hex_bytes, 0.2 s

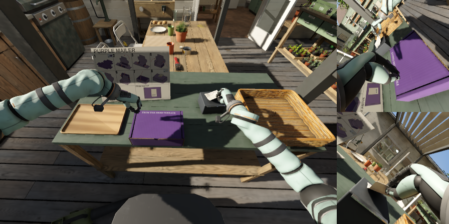R 250 447 459, -5 75 66, -7 -67 74, 0, tips 12 33 103, 18 42 105, 4 47 105. L -144 433 356, 5 100 1, -97 5 -25, 0, tips 13 -37 104, 18 -46 105, 4 -41 105. Base. Head 0 45. Camera 579, 0 78 63, 100 0 0

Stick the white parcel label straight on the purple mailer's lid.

7FD8BA7A7800800800FFF8008008008008008008008008007FB7FF803800800800FFA800800800800800800800800800800800800800800
